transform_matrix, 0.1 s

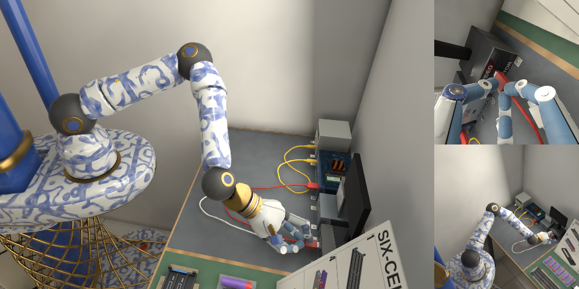R 599 -276 38, 74 -20 -64, -60 22 -76, 8, tips 0 -21 146, 7 1 142, -8 2 143. Base. Camera 393 -667 651, 4 79 -62, 100 -8 -4
matrix: -0.299 -0.605 0.738 0.599 -0.953 0.224 -0.202 -0.276 -0.043 -0.764 -0.644 0.038; gripper: 0.008; thumb: 0.000 -0.021 0.146; index: 0.007 0.001 0.142; middle: -0.008 0.002 0.143
base: 0.000 0.000 0.000

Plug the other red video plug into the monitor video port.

matrix: -0.300 -0.603 0.740 0.606 -0.953 0.225 -0.203 -0.278 -0.044 -0.766 -0.642 0.039; gripper: 0.005; thumb: 0.000 -0.021 0.147; index: -0.006 -0.003 0.135; middle: 0.005 -0.001 0.136
